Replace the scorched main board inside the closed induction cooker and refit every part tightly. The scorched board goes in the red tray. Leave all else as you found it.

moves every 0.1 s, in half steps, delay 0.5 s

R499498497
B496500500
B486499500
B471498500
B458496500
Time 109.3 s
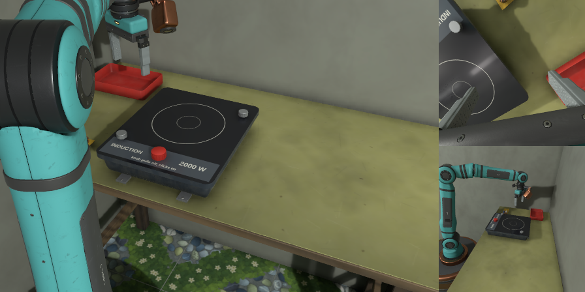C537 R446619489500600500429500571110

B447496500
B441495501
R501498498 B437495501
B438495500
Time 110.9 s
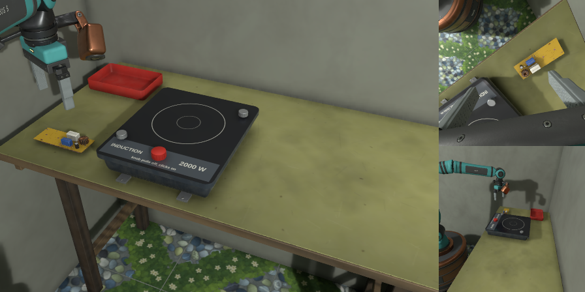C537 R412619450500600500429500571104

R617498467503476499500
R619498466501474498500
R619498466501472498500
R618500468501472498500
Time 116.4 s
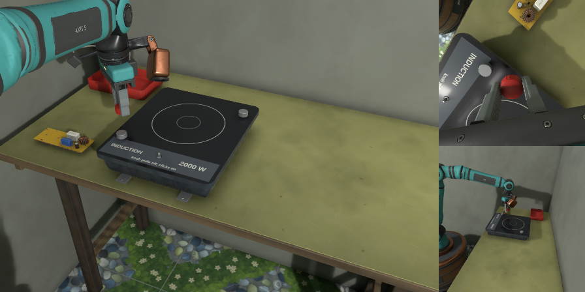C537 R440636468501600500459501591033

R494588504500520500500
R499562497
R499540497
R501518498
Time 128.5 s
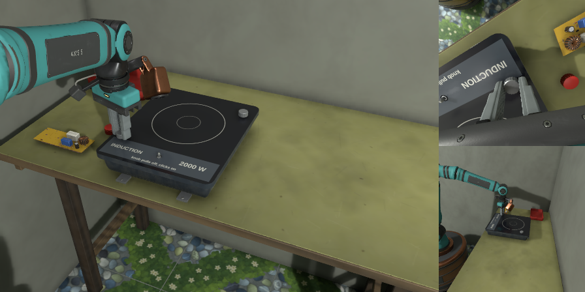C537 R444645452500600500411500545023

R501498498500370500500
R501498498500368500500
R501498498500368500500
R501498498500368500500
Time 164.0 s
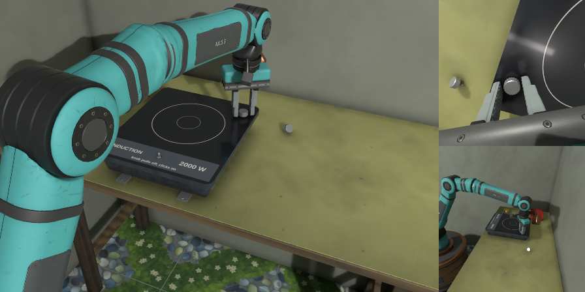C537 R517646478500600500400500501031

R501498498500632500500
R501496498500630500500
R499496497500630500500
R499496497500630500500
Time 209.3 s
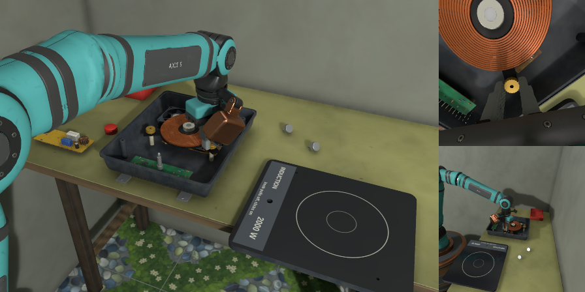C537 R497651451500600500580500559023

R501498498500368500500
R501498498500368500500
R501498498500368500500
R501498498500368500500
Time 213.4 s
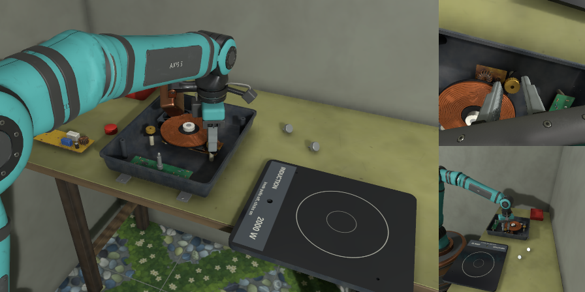C537 R497651451500600500489500401031

R501496496501630498500
R499496497501632498500
R499498497500632500500
R499498497500632500500
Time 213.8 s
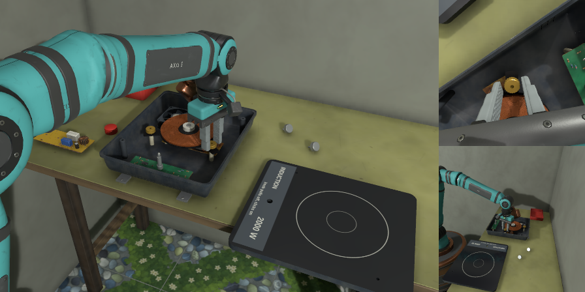C537 R497651451500600500420499441031

R501498498500630500500
R499496497501630498500
R499496497501630498500
R499498497500632500500
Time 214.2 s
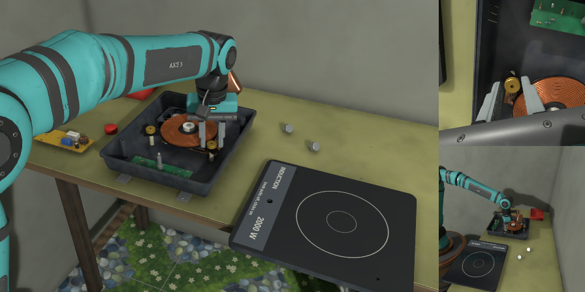C537 R497651451500600500402500518031

R501498498500632500500
R501498498500632500500
R501496498500630500500
R499496497500630500500
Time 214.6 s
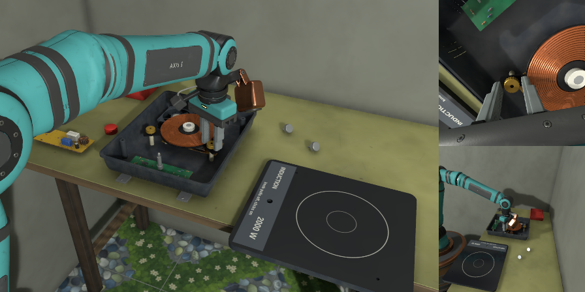C537 R497651451500600500445500584031

R499498497500630500500
R499498497500608500469
R501498498500564500500
hold
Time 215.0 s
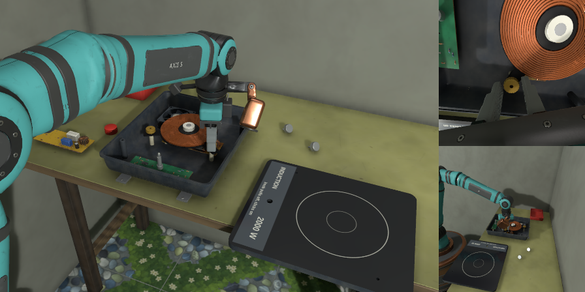C537 R497651451500600500514500599031

hold
R501496498500476500500
R501496498500432500500
R501496498500392500500
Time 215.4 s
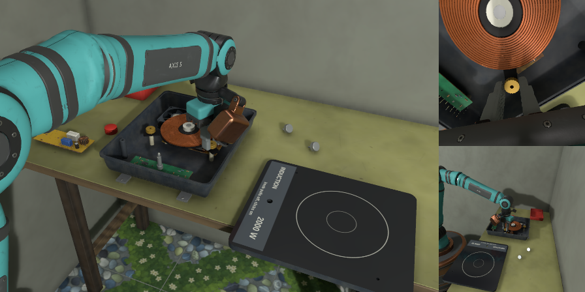C537 R497651451500600500579500561023

R501496498500372500500
R501496498500368500500
R501496498500366500500
R501496498500366500500
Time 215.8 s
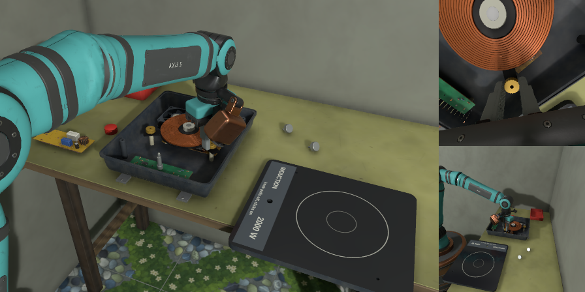C537 R497651451500600500571500571022

R501496498500366500500
R501496498500366500500
R501496498500366500500
R501496498500368500500
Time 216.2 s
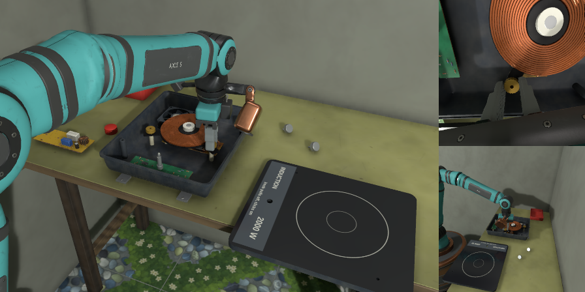C537 R497651451500600500500500600022

R501496498500368500500
R501496498500368500500
R501496498500368500500
R501496498502370501500
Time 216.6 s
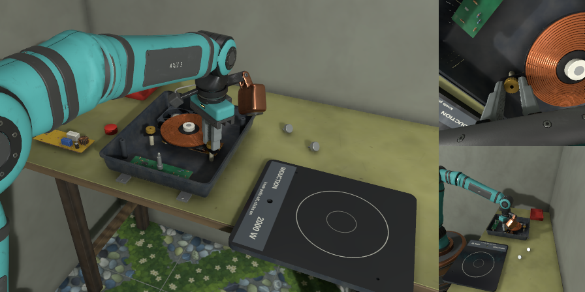C537 R497651451500600500434500575022

R501496498502370501500
R501496498502368501500
R501496498500368500500
R501496498500368500500
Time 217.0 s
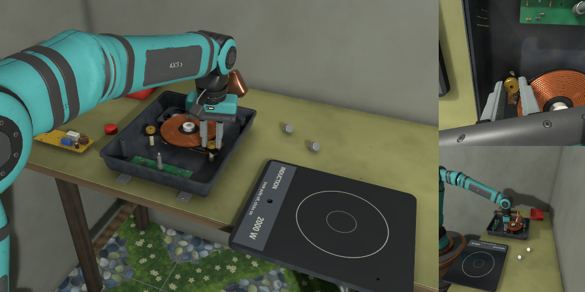C537 R497651451500600499400500492022

R501494498500370500500
R501494498500370500500
R501492498500370500500
R501492498500368500500
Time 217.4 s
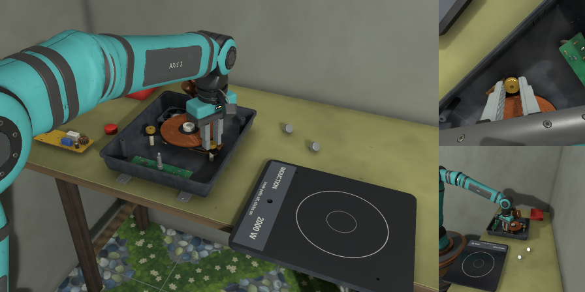C537 R497651451500600500430500429022

R501492498500368500500
R499494497500386500500
R499496497500428500500
R499496497500468500500
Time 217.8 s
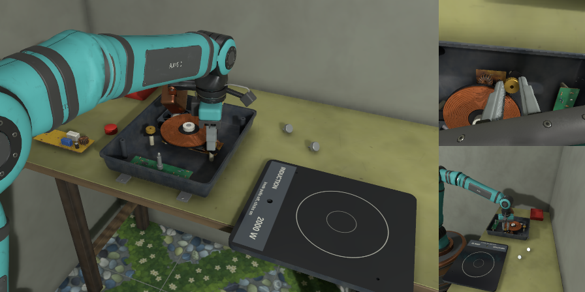C537 R497651451500600500503500400022

hold
hold
hold
R501484498500504500500
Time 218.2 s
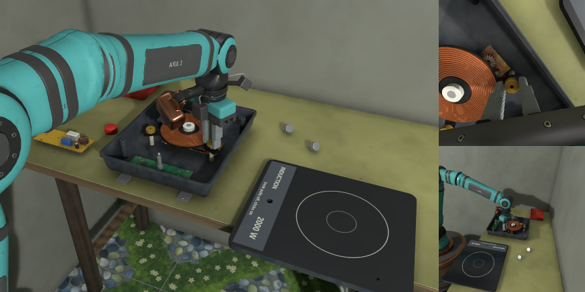C537 R497650451500600500571500430022

R504470500500510500500
R519458506500534500500
R535456510500560500500
R548468515500582500500
R553478517500590500500
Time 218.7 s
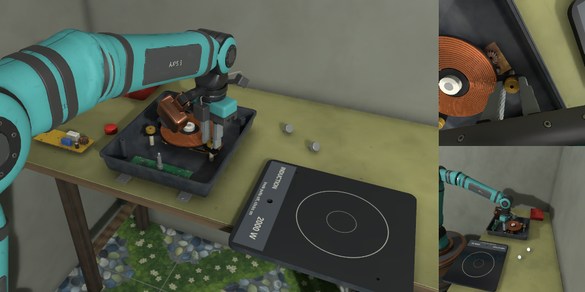C537 R497650451500600500576500436022

R552486516500594500500
R550492516501594498500
R546494514501594498500
R546496514501592498500
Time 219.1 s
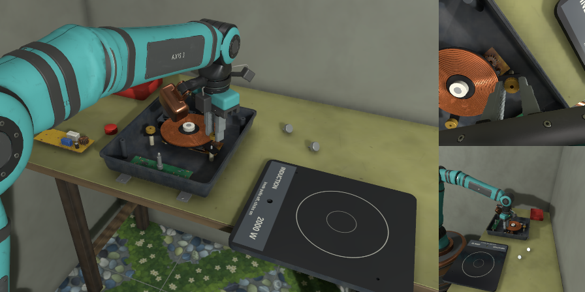C537 R501643452500600500559500419022

R544496513500592500500
R542496513503592499500
R542498513503594499500
R542500513501594498500
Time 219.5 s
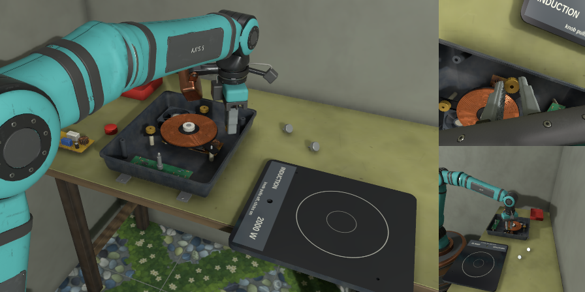C537 R510641456500600499504499400022

R542502513500594500500
R542506515500592500500
R540510514500592500500
R540514514501592498500
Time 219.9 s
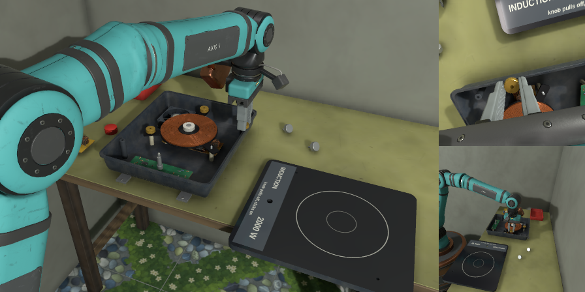C537 R518641458500600500449500414022

R539522511501594498500
R537530510501594498500
R531542508500594500500
R525554508500590500500
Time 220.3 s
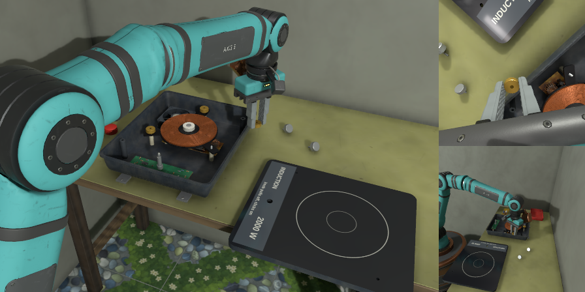C537 R526642461500600500410499457022

R516560504500576500500
R508560501501556498500
R503550499501532498500
R501536498
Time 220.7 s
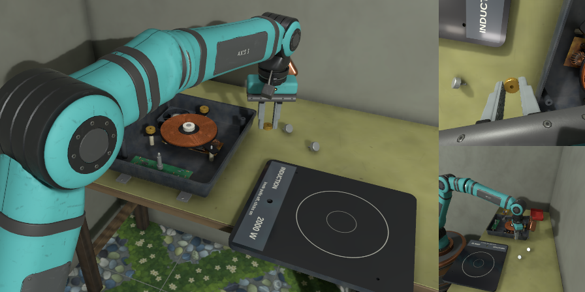C537 R533647464500600500401500514022

R499516497
hold
R499498497
hold
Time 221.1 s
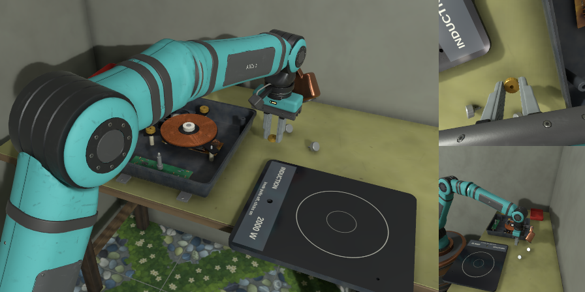C537 R535657465500600500415500552022

hold
R501498498500500500510
hold
hold
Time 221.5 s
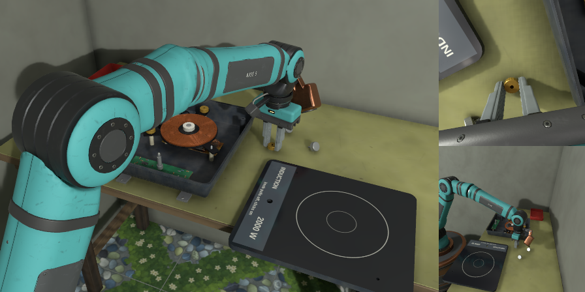C537 R536662465500600500418500557022

hold
R499486497
R498468499
R496440500500516500500
R487416506500544500500
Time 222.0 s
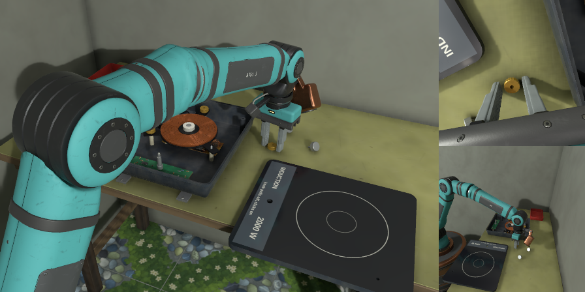C537 R536662465500600500418500557032

R473410515500576500500
R452420528500598500500
R435442539500612500500
R426464544500616500500
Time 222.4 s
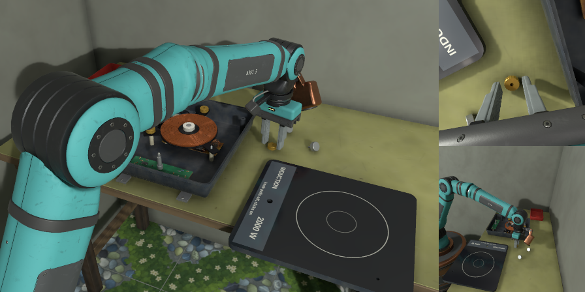C537 R535658465500600500419500559032

R423482542500618500500
R423492542500618500500
R422494544500618500500
R421496546500618500500
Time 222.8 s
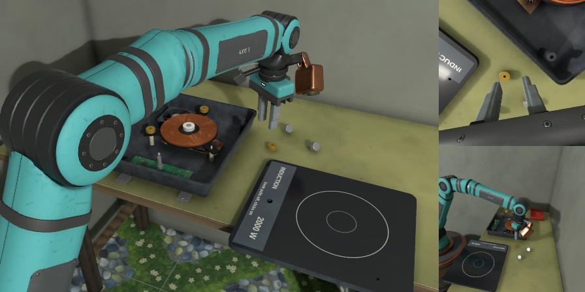C537 R528643469500600500462500592032

R419498547502616501500
R413500551502612501500
R411500550502604501500
R419504545499578502500
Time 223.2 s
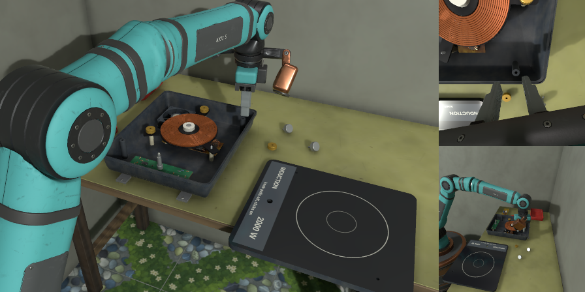C537 R515641477500600500533500594032

R439506534499550502500
R467504519
R484498507
hold
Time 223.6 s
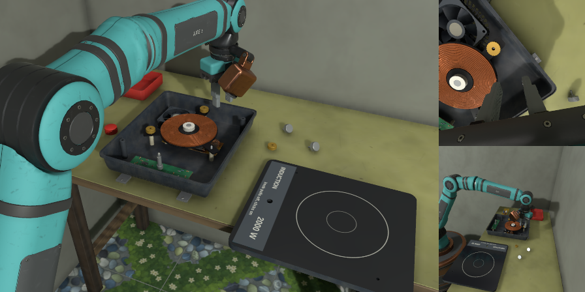C537 R501642486501600500582499557032

hold
hold
R501520498
R501540498
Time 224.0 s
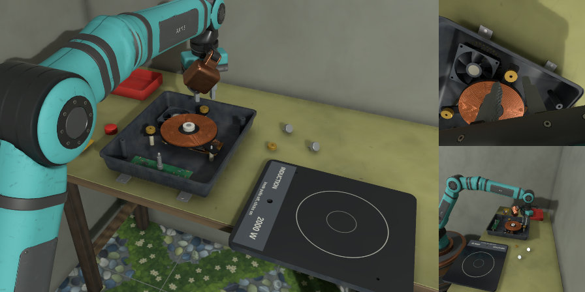C537 R491643492500600499595500530032

R501548498
R501538496
R501520496
hold
hold
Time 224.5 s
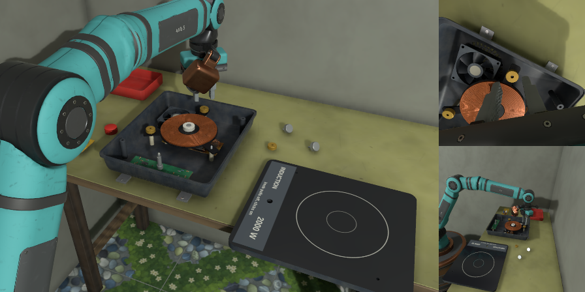C537 R491645492500600500595500531032

hold
R499498497500502500467
hold
hold
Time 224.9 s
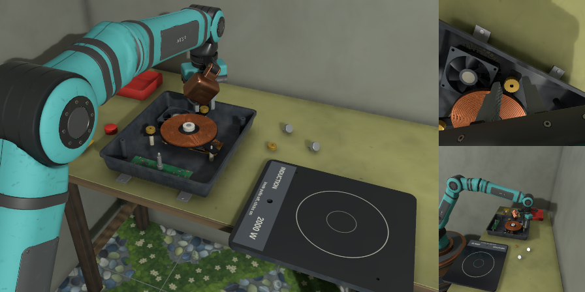C537 R491651492500600500595500531032

hold
R501498498501492498500
R501498498501454498500
R501498498502410501500
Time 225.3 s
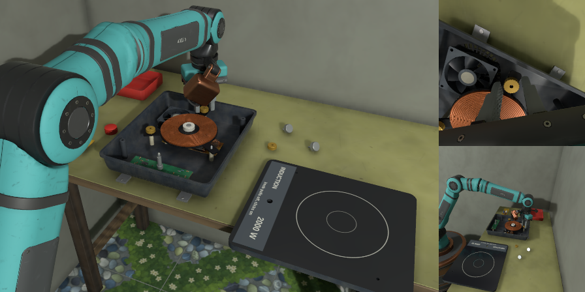C537 R491652492500600500595500530023

R501498498502380501500
R501498498502372501500
R501498498501370498500
R501498498501370498500
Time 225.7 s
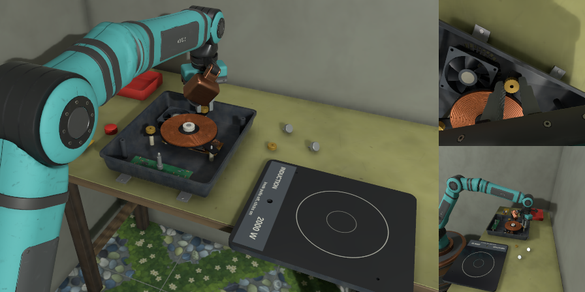C537 R491652492500600499594500533023

R501498498501370498500
R499498497500370500500
R499498497502368501500
R499498497502368501500
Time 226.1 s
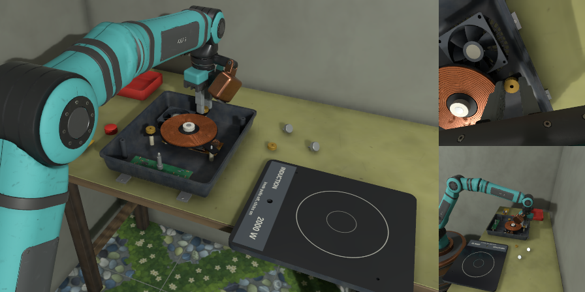C537 R491651492500600500550500587023

R499498497500368500500
R501498498500370500500
R501498498500370500500
R501498496500370500500
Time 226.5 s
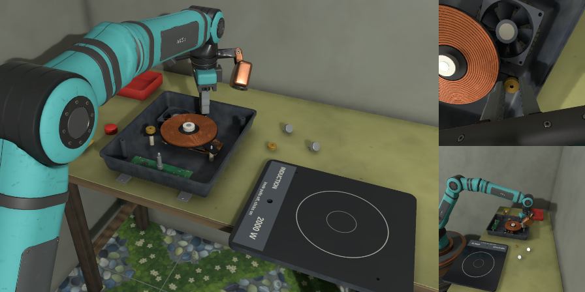C537 R491651492500600500472500596023

R501498496500368500500
R501498496500368500500
R501498496500368500500
R501498496500370500500
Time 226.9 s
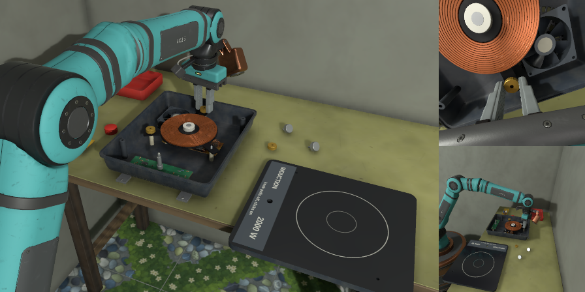C537 R491651492500600500407500536023

R501498498500370500500
R501498498500370500500
R501498498500368500500
R501498496500368500500
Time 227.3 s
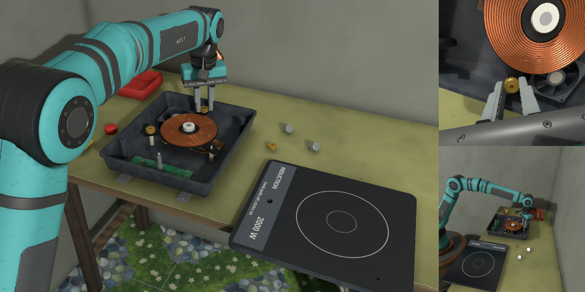C537 R491651492500600500406500465023

R501498496500370500500
R501498496500370500500
R501498498500370500500
R501498498500370500500
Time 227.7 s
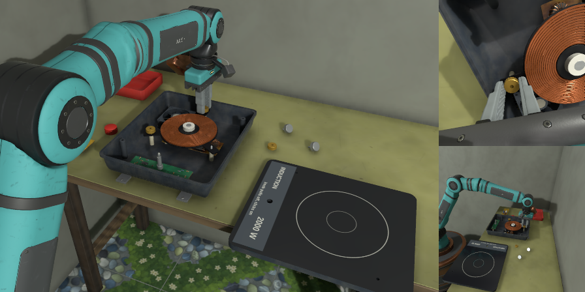C537 R491651492500600500470500405023

R501498498500398500500
R501498498500440500500
hold
hold
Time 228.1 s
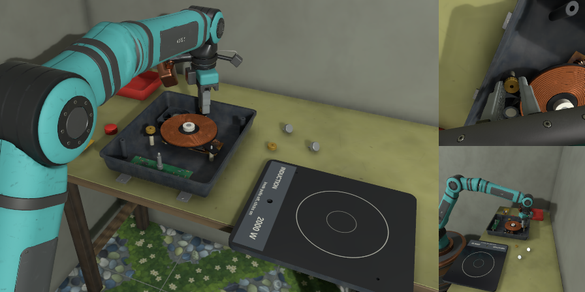C537 R491651492500600500549500413023

hold
R501498498500500500510
R501498498500500500508
hold
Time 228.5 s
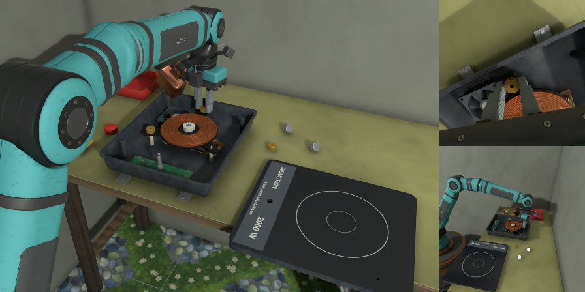C537 R491651492500600500583500444023

hold
R500494496500512500500
R501496498500550500500
R501496498500594500500
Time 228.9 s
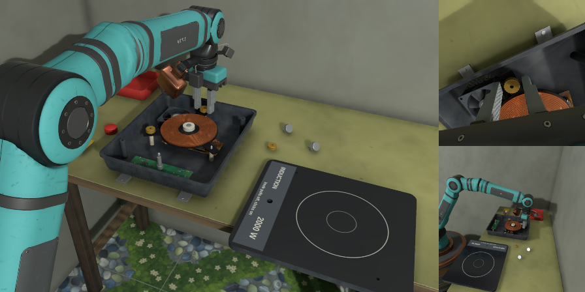C537 R491652492500600500583500444031

R501498498500622500500
R499496497500630500500
R499496497500630500500
R499496497500630500500
R501498496500632500500
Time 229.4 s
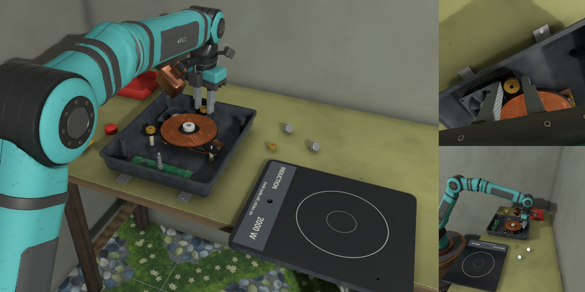C537 R491651492500600500577500436031

R501498496501632498500
R501496498501632498500
R499496497501630498500
R499496497502630501500
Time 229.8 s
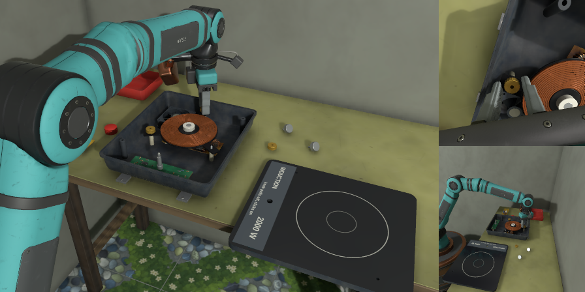C537 R491651492500600500501500400031

R499496497502630501500
R501496498502632501500
R501496498500632500500
R501498498500632500500
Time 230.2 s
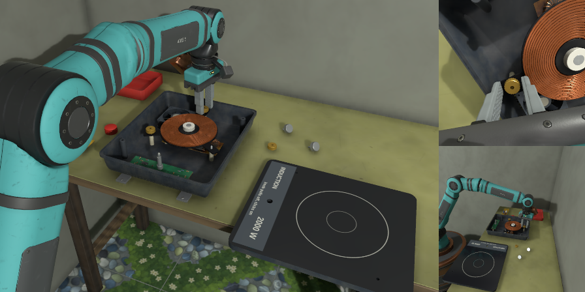C537 R491652492500600499435500424031

R499498497500630500500
R499496497500630500500
R499496497498630499500
R501496498498632499500
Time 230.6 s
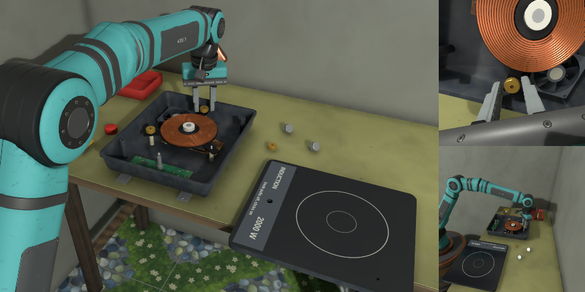C537 R491651492500600500400500495031

R501498498498632499500
R501496498500632500500
R500496496500630500500
R499496497500630500500
